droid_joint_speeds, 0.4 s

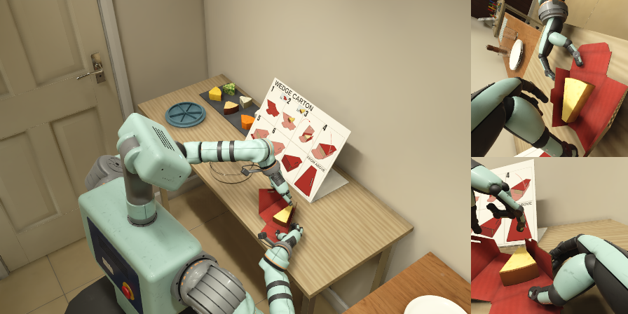R joints 23 28 -47 100 -14 -41 133, 504 -30 16, 42 75 -52, 91 -38 18, 40, tips 14 13 104, 18 66 105, 3 66 105. L joints 62 31 -48 77 96 -77 -36, 561 43 79, 33 8 -94, 11 99 12, 49, tips 13 5 103, 13 -77 100, 6 -37 62. Torso joints 288. Base. Camera -286 -695 1249, 49 57 -66, 75 -66 -2

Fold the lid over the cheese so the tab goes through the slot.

[0.00, 0.00, 0.00, 0.00, 0.00, 0.00, 0.00, 0.48, 0.000, 0.002, 0.002, -0.002, -0.005, 0.000, 0.000, 0.000, 0.000, -0.07, 0.06, 0.08, 0.02, 0.10, 0.04, -0.06, 0.42, -0.002, -0.008, -0.005, 0.000, 0.000, 0.000, 0.000, 0.000, 0.000, 0.000, 0.000, 0.000, 0.000]
